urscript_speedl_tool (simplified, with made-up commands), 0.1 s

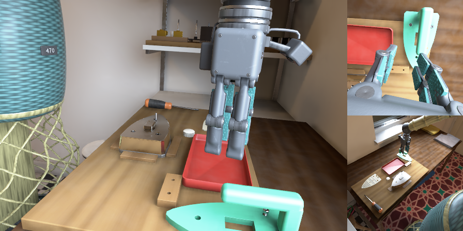R 87 134 326, 0 100 0, -39 0 -92, 44. Camera 280, 2 31 95, 100 -5 0

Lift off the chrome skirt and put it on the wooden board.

speedl(in_tool([-0.173, -0.090, 0.012, -0.02, -0.03, 0.93]), a=5)
rq_move(172)
